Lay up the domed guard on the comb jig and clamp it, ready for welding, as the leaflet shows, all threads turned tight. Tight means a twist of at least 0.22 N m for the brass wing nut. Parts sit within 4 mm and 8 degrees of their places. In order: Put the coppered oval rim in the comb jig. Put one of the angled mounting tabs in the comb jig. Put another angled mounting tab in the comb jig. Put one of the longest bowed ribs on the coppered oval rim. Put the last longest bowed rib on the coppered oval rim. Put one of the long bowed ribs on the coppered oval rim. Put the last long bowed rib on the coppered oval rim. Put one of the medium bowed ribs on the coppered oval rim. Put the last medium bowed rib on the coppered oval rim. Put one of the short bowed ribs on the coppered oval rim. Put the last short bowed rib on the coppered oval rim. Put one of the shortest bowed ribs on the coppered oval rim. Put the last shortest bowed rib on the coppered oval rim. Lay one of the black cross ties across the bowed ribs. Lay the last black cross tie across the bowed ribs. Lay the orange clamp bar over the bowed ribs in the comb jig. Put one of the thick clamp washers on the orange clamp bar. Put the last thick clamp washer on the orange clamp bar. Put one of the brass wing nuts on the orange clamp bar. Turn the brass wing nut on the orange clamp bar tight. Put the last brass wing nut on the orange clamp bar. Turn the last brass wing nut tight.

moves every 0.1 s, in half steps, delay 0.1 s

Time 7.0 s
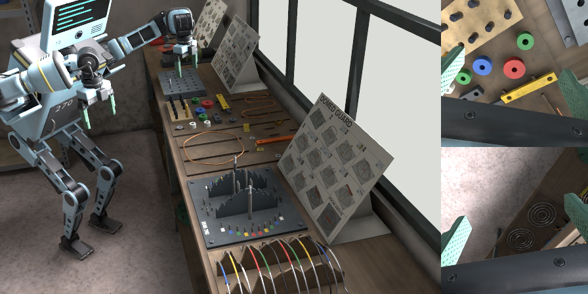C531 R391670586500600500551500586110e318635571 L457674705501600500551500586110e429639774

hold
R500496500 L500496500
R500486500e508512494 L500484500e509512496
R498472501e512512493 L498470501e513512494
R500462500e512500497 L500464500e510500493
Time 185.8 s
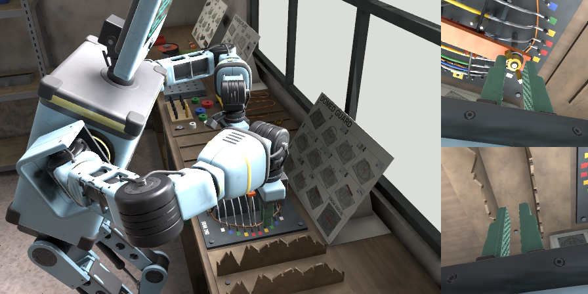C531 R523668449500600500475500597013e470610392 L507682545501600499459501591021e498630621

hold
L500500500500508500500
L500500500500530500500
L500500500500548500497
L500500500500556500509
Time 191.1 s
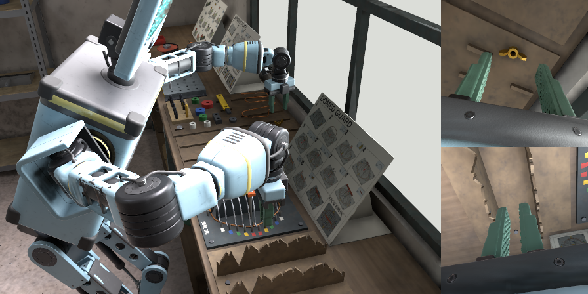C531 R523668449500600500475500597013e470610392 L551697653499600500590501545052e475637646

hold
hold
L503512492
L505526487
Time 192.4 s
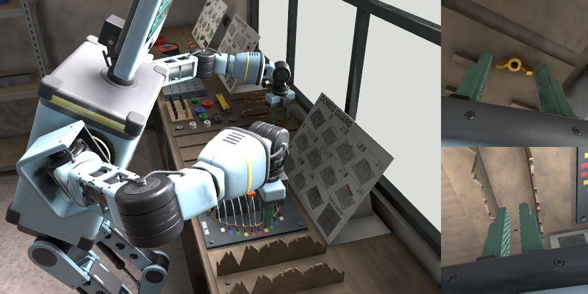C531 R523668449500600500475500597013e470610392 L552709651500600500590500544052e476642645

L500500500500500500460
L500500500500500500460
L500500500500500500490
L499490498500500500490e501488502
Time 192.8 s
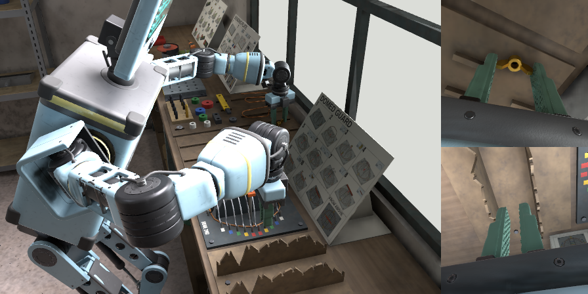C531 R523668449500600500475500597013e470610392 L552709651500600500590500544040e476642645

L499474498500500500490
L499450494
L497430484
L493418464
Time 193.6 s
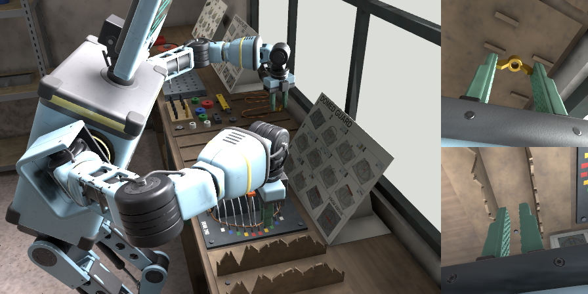C531 R523668449500600500475500597013e470610392 L549686636501600500590499545040e473633648

L476466401501504502500e508484494
L475474399501506502500e515490489
L477480399498508501500e517494488
L476486397498508501500e523494483
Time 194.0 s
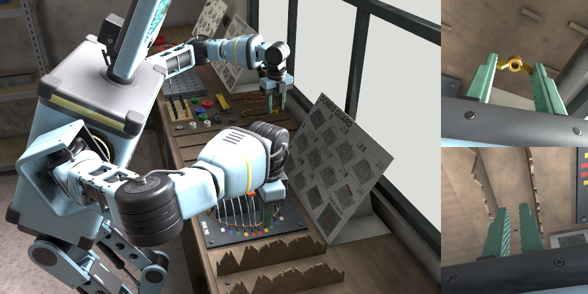C531 R523667449500600500475500597013e470610392 L544678615501600501591499542040e474630647

L474490398499506503500
L476488397498506501500
L476494397500506500500
L476496397500504500500
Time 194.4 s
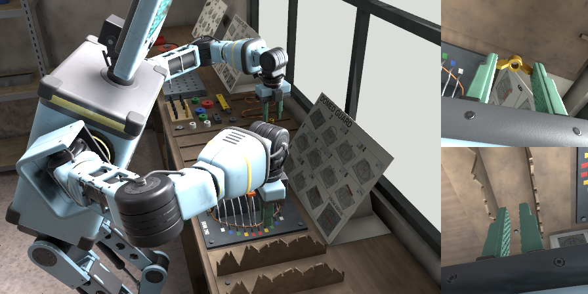C531 R523668449500600500475500597013e470610392 L539676592501600500593499537040e480630643

L474500396499504503500e542494457
L474500398499504503500
L476500397500506500500
L476500397
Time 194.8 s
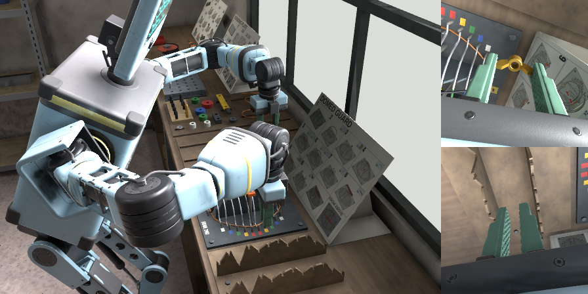C531 R523668449500600500475500597013e470610392 L534676570500600501594500534040e489629633

L476500397500504500500
L476500397498506501500e542496431
L474500398498508501500e538492427
L474500398500508500500e536494418
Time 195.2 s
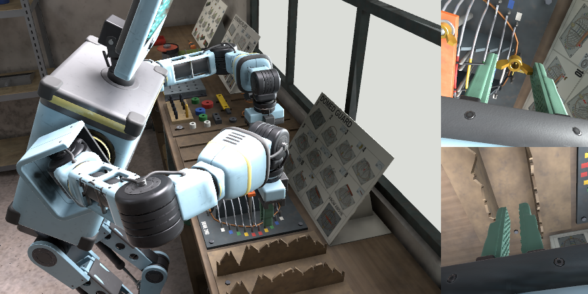C531 R523668449500600500475500597013e470610392 L528676547500600501595500530040e499629619

L476500397500508500500e533496416
L476504397500506500500e528500415
L476498397e522496412
L475500399e517498409
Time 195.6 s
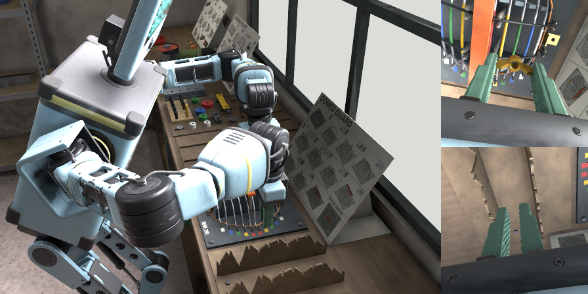C531 R523668449500600500475500597013e470610392 L523676524500600501597500526040e506628601

L477502403e511500412
L481502421e505500428
L486500443e502500449
L492502466e499500474
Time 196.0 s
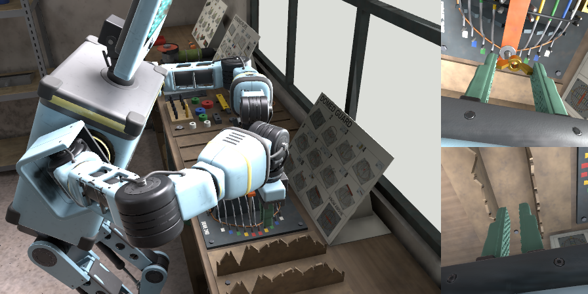C531 R523667449500600500475500597013e470610392 L519676505500600501597500526040e509627582

hold
hold
L500500500500502500500
hold
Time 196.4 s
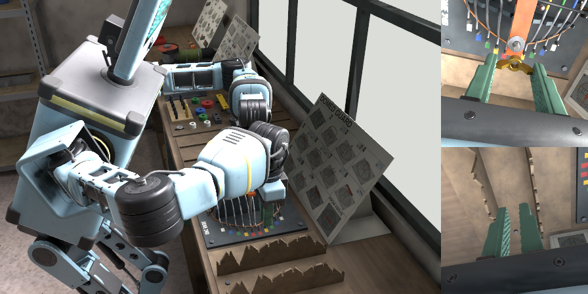C531 R523668449500600500475500597013e470610392 L518677502500600501597500526040e509627578

hold
L499500503
L499502507
L498504510
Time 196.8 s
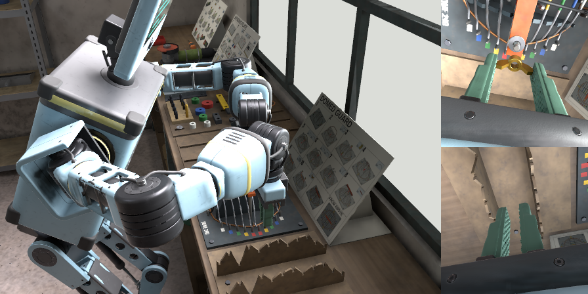C531 R523668449500600500475500597013e470610392 L518677502500600501597500525040e509627578

L496504511
L498506510
L499508507
L498510505
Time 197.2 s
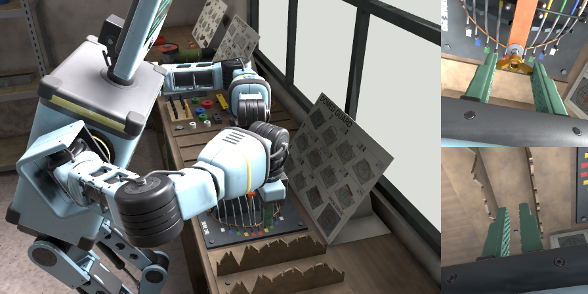C531 R523668449500600500475500597013e470610392 L517678505500600501597500525040e509628580

L497510503
L499510503
L500510500
L500506500
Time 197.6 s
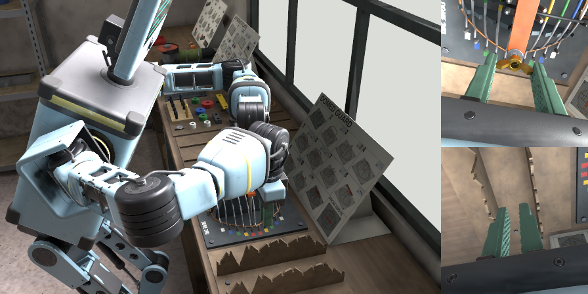C531 R523668449500600500475500597013e470610392 L517680505500600501597500525040e509629581

hold
L500500500
hold
L500500500500500500512
hold
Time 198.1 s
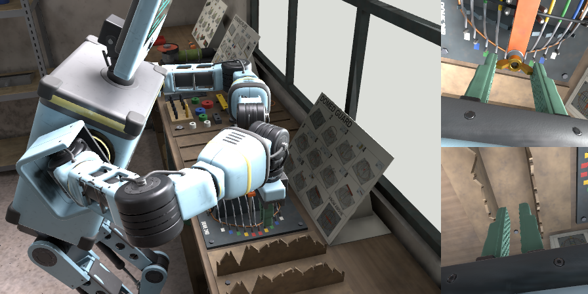C531 R523668449500600500475500597013e470610392 L517681505500600501597500525041e509630581

hold
hold
hold
L497500512
L491498524498500501500
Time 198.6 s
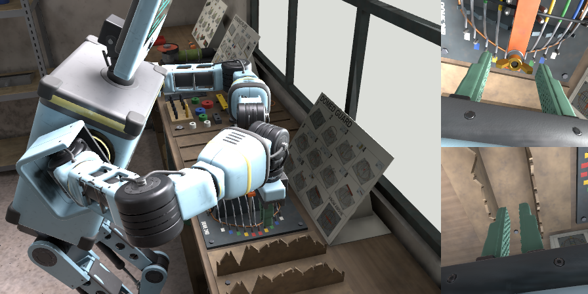C531 R523668449500600500475500597013e470610392 L517681505500600501597500525052e509630581

L484498518
L479498503500498500500
L490500478500492500500
L506500458500486500500
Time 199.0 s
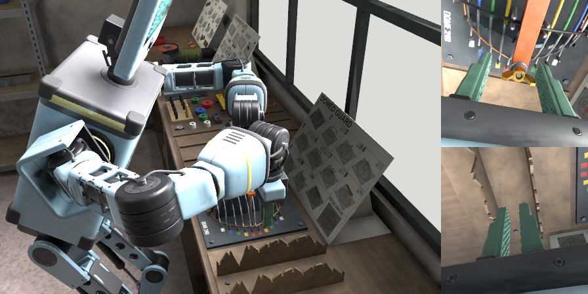C531 R523668449500600500475500597013e470610392 L514680508500600500597500526052e509630585

L503500448500482500500
L491500449500482500500
L471500465500482500500e498492466
L457500486499482498500
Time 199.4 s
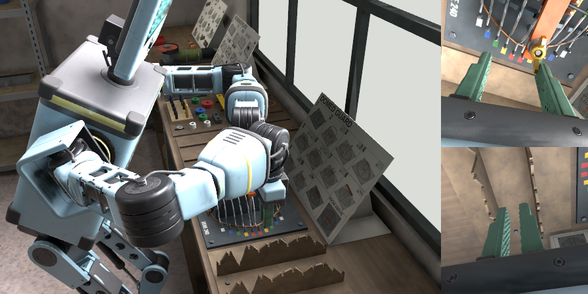C531 R523668449500600500475500597013e470610392 L513680498500600500592500539053e509630575

L458500508499482498500
L469500529498482501500
L487500541499482503500
L504502544501482502500
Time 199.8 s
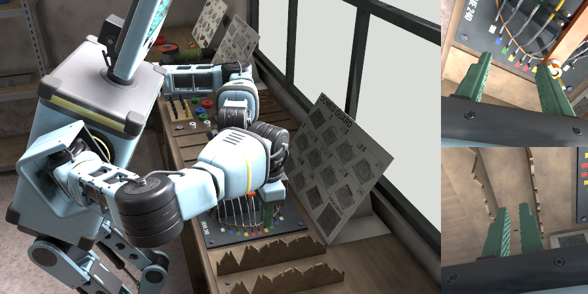C531 R523668449500600500475500597013e470610392 L506680500501600499586500551052e509629576

L528502534501482502500
L545500517501482502500
L550500493502480499500
L542502471502480499500
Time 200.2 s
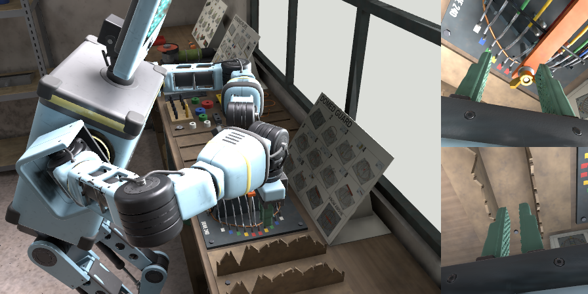C531 R523668449500600500475500597013e470610392 L512680506499600500578501562052e509630583

L528502455500482500500
L512500449499482498500
L487500455499482498500e497492460
L467500469500482500500
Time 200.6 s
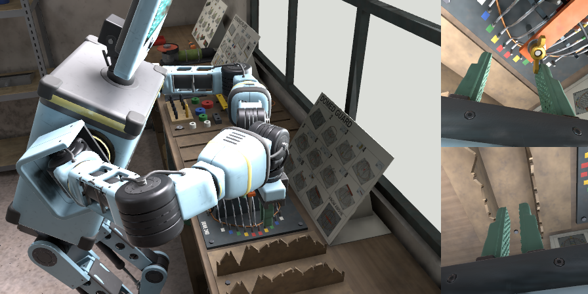C531 R523668449500600500475500597013e470610392 L516681497500600500568500573053e509630574

L458500490500484500500
L459500511500484500500
L472500532500482500500
L484500542498480501500
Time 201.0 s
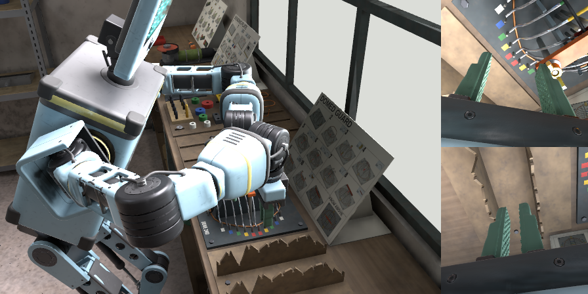C531 R523668449500600500475500597013e470610392 L509681496500600500558500581052e509629572

L508500542498480501500
L532500534501482502500
L548502514503482501500
L551502491502480499500
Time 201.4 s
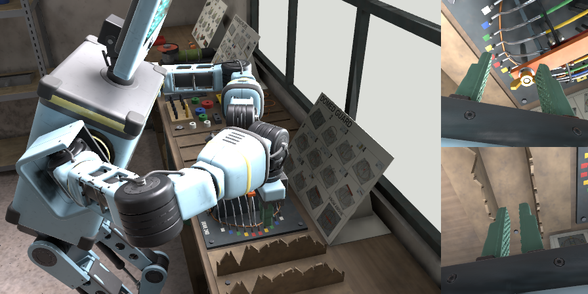C531 R523667449500600500475500597013e470610392 L512681504500600499546501589052e509630580

L544500472500482500500
L534500459500482500500e498492457
L510500454499482498500
L485500456499482498500
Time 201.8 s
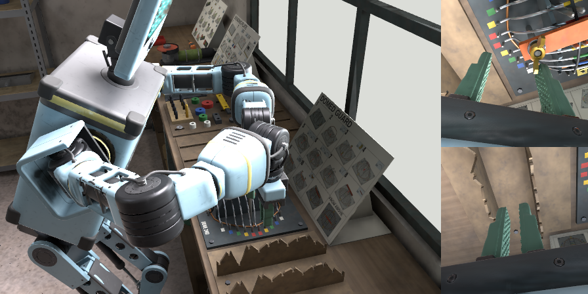C531 R523668449500600500475500597013e470610392 L520681497499600500533500594053e509630574

L466500473500482500500
L458500494500482500500
L461500515500482500500
L467500530500482500500
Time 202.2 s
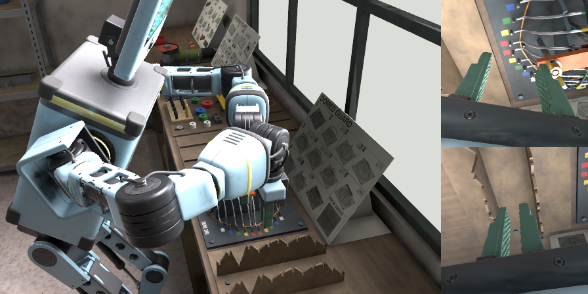C531 R523668449500600500475500597013e470610392 L513681493500600500520500598052e508630570

L490500542500482500500
L516500546500482500500
L536502532500482500500
L550502513500482500500
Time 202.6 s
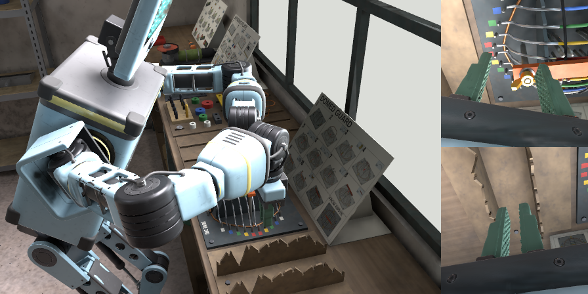C531 R523668449500600500475500597013e470610392 L513681501500600499506501600052e509630577

L554502494503480501500e499492487
L549500478502480499500
L528500464500482500500
L504500455500484500500
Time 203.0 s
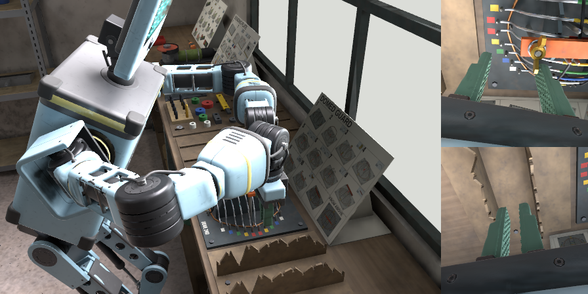C531 R523668449500600500475500597013e470610392 L523681499500600500491500600053e509629576

L481500462499484498500
L464500477499482498500
L457500497500482500500
L457500512500482500500
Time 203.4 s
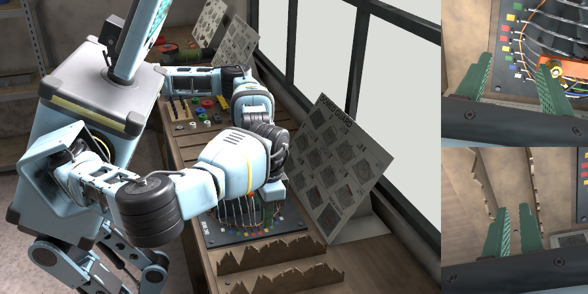C531 R523668449500600500475500597013e470610392 L519681493500600500478500598052e508629569

L472500532500480500500
L492500547499480503500
L518502545499482503500
L537502534500482500500e500494530
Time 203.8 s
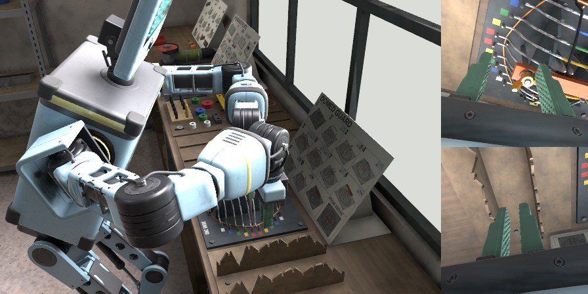C531 R523668449500600500475500597013e470610392 L515681500500600499465501594052e509630576

L522500525502488499500
L499500522
L489500514
L495500504
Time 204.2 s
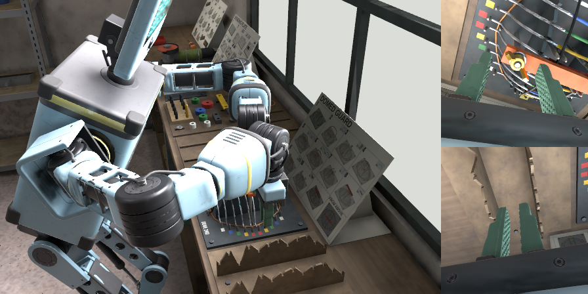C531 R523668449500600500475500597013e470610392 L517682505500600500458501591052e509629581

hold
hold
L500500500501500502468
hold
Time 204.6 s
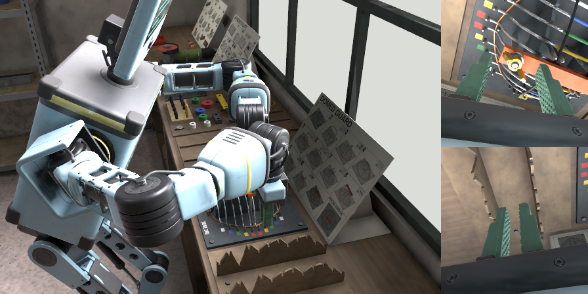C531 R523668449500600500475500597013e470610392 L517681505500600500458500591052e509629582

hold
hold
hold
hold
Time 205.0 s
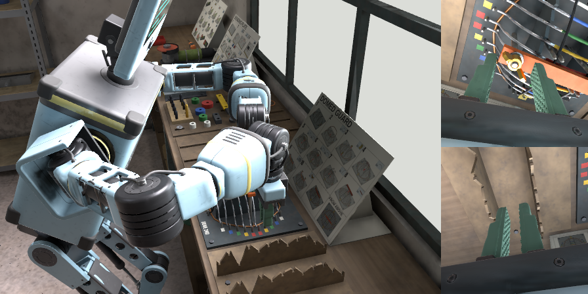C531 R523668449500600500475500597013e470610392 L517681505500600500458500591034e509629581

hold
hold
L500500500499502498500
L500500500499522498500
L500500500500544500500
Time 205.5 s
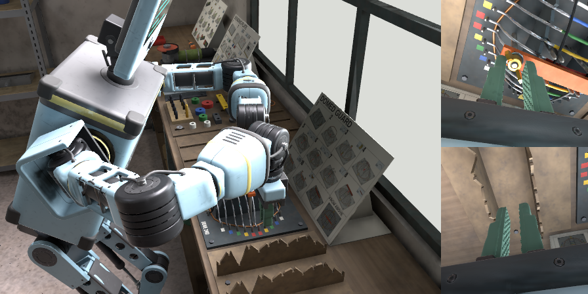C531 R523668449500600500475500597013e470610392 L517681505500600500459500591020e509629582

L500500500500554500497
L502500499500556500509
L502500499498558501500
L500500500498558501500e500496504
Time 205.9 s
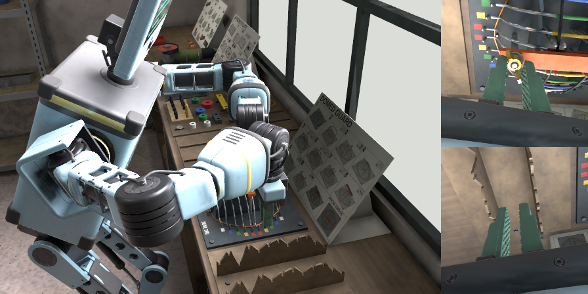C531 R523668449500600500475500597013e470610392 L517681505500600500495500600020e509630581

L500500500500556500500
L500500500500554500500
L500500500500548500500
L502500499500542500500
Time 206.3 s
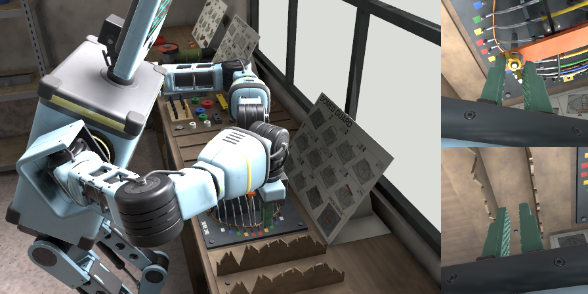C531 R523668449500600500475500597013e470610392 L517681505500600500537500593020e509630582

L502500499500538500500
L500500500499538498500
L500500500499538498500
L500500500500536500500
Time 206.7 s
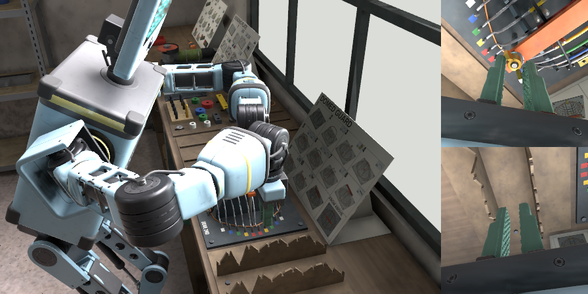C531 R523668449500600500475500597013e470610392 L517681505500600500563500578021e509630582

L500500500500524500500
hold
hold
L500500500500502500535
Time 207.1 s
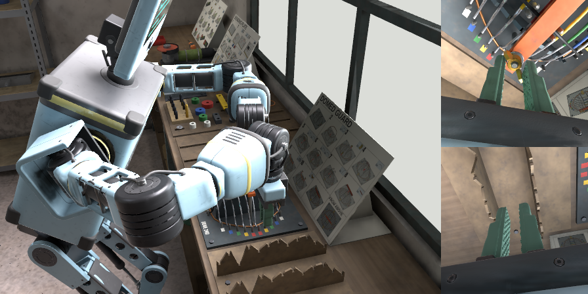C531 R523668449500600500475500597013e470610392 L517681505500600500575500566021e509631582

hold
hold
hold
hold
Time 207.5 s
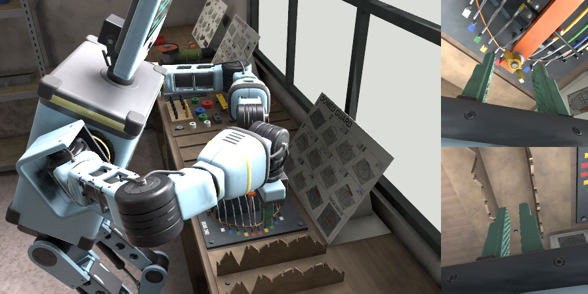C531 R523668449500600500475500597013e470610392 L517681505500600500575500566051e509631582

hold
L500498500
L500486500
L500468500e500476500
L499444503e499464503
